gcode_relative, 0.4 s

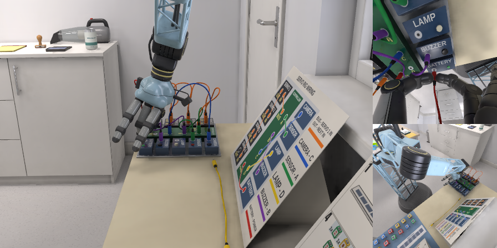R 576 211 55, -25 17 -95, -64 -77 3, 3, tips 0 -15 158, 30 126 156, 0 12 161, -30 126 155. Base. Camera 339 -862 463, 30 89 -33, 95 -33 -2

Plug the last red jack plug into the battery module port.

G91 G1 X-0.1 Y-0.6 Z-12.6 A-0.1 B0.5 C0.0 S0.0
